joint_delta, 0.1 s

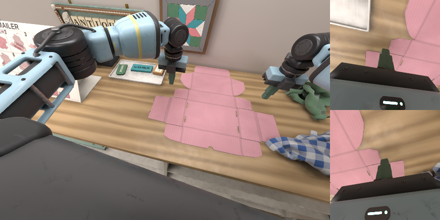R joints 116 28 -90 55 89 -87 22, 662 -269 72, 1 1 -100, 8 -100 -1, 0. L joints 117 19 -93 65 91 -87 51, 625 133 72, 0 1 -100, 9 -100 -1, 0. Torso joints 393. Base. Head 18 54. Camera 189 23 467, 56 18 -81, 31 -95 0

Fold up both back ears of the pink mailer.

R486496500494494512496501 L486497498497491511500501 B500500500
